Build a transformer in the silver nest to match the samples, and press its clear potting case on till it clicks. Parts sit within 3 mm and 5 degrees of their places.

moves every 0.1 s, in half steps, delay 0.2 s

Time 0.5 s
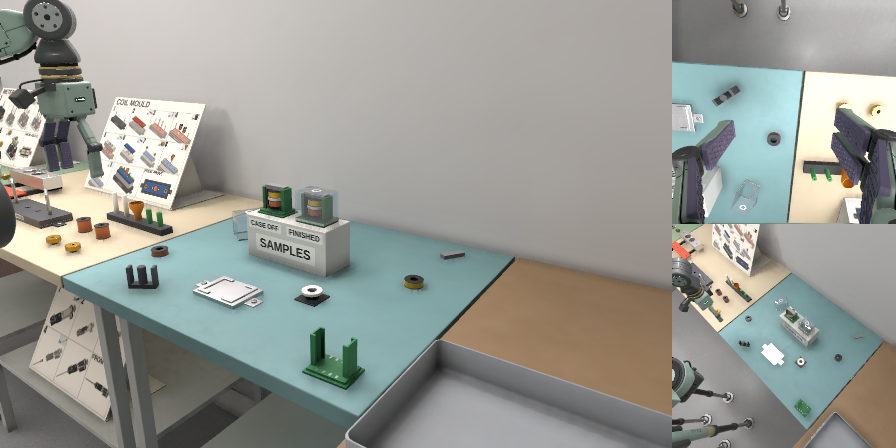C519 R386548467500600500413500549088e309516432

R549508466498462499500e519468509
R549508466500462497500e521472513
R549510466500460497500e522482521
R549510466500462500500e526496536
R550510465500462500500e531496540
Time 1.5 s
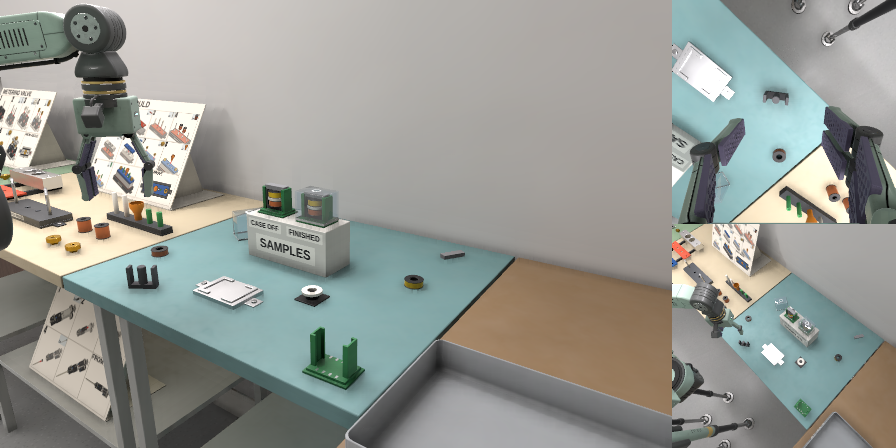C519 R412553449499600500402499482080e323507445

R549510466498460499500e552504550
R549512466498462499500e556510553
R550512465498460499500e562510550
R549510466500462500500e564510549
R548510468500462500500e567510547
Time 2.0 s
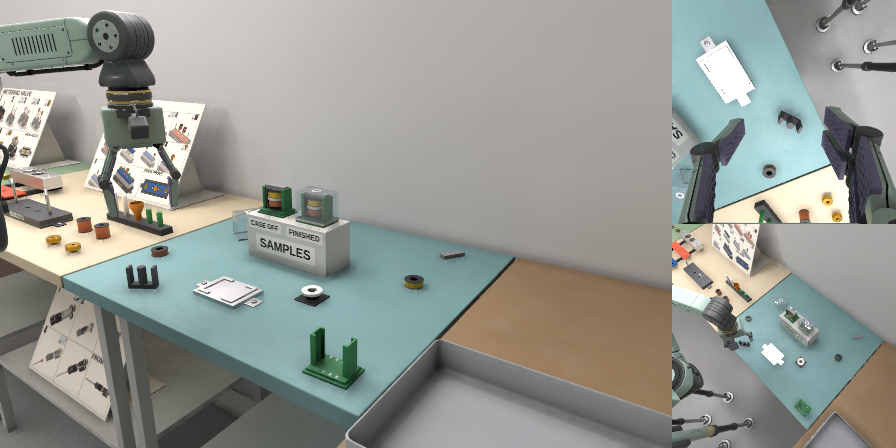C519 R425556440500600500414500448080e338507458

R549510466498462499500e570512543
R549510466498460499500e566500531
R548510465501460498500e568498525
R550510465501460498500e576506528
R549510466498462499500e578516529
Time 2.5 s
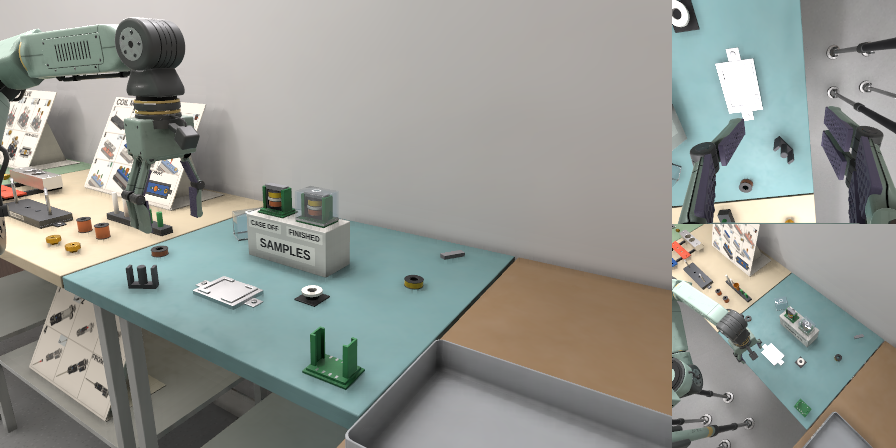C519 R438558431499600500438500421080e357507468

R549512466498462499500e580516526
R548512465500462500500e577508516
R549512466500462500500e576506511
R549510466498462499500e572504506
R549512466500460497500e572510506
